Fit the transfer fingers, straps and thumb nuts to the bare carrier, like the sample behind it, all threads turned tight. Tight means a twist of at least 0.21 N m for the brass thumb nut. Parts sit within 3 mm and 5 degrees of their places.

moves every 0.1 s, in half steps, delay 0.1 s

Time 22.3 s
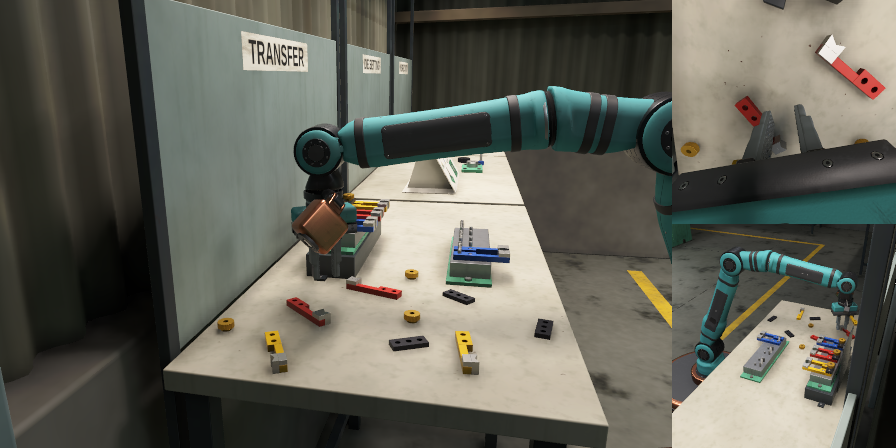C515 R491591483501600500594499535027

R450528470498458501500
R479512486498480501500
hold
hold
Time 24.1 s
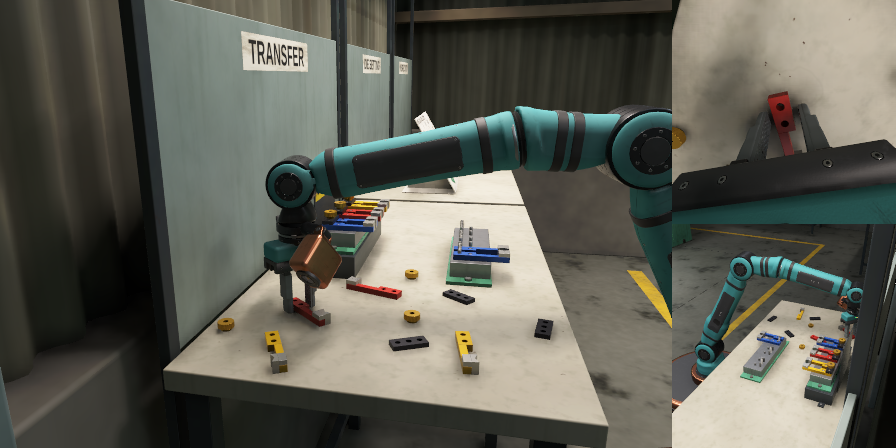C515 R481603478500600500581500558034

hold
hold
R504484499
R506472500501506502500
R525462506501534502500
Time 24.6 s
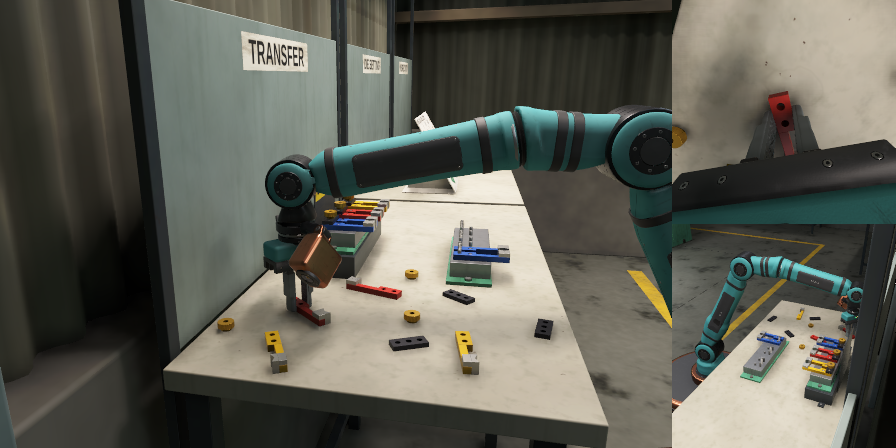C515 R481602478501600500581500558022

R548462512500568500500
R572464521500600500500
R584468525500620500500
R589472528500628500500
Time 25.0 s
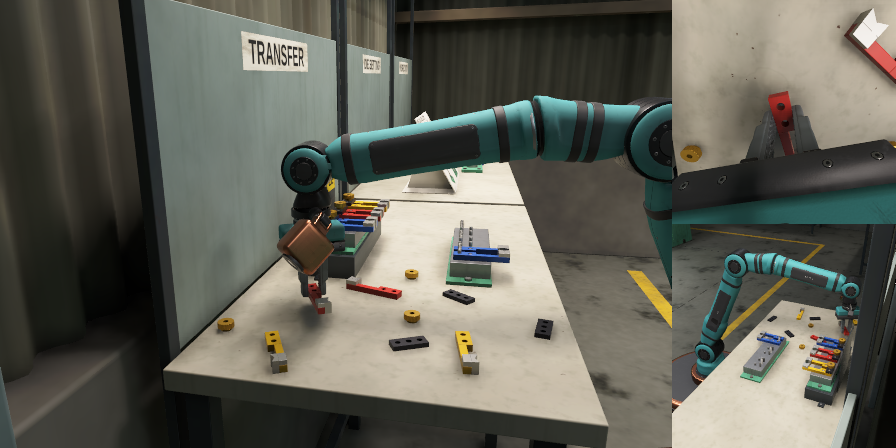C515 R490596481500600500598500518022

R588474530500632500500
R586476533500632500500
R587476535500632500500
R585476535500632500500
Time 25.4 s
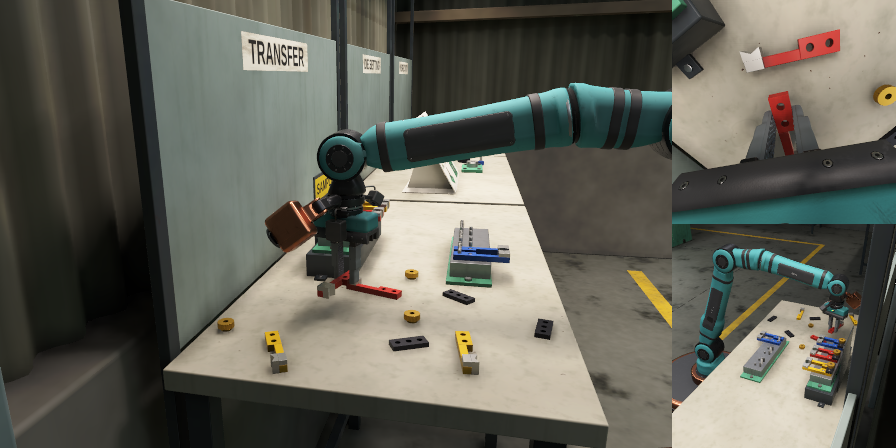C515 R505592487500600500581500441022

R584476538500632500500
R582478538502632499500
R581478541502632499500
R579478541502632499500
